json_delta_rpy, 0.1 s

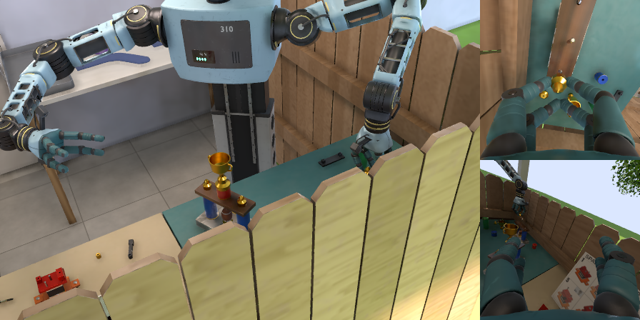R 541 -226 389, 16 98 -7, 93 -12 35, 112, tips 19 -66 131, 19 66 131, -19 66 131, -19 -66 131. L 305 443 214, 0 -1 -100, -60 -80 0, 17, tips 19 15 130, 19 -19 131, -19 -4 127, -19 6 127. Base. Camera 1304 375 1035, -75 -22 -62, -22 97 -8

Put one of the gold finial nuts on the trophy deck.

{"left": {"position": {"x": 0.3, "y": 0.6, "z": -3.9}, "rotation": {"roll": 0.1, "pitch": 0.1, "yaw": 0.2}, "grip": 0.02}}
